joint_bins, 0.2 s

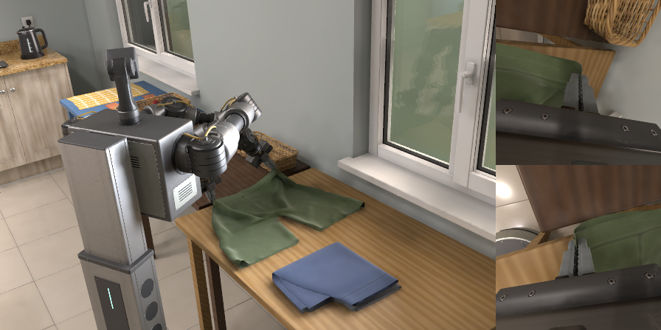R joints 93 -9 -121 105 -63 -22 -39, 449 16 796, 31 4 -95, 84 -47 26, 3. L joints 87 -14 -114 50 -40 -13 39, 698 -133 853, 55 -29 -78, 69 -37 62, 3. Torso joints 705. Base. Camera -1107 -1103 1836, 77 47 -43, 48 -87 -8

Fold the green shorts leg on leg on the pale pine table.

126 128 130 125 129 135 125 0 128 128 128 128 128 128 128 0 128 128 128 128
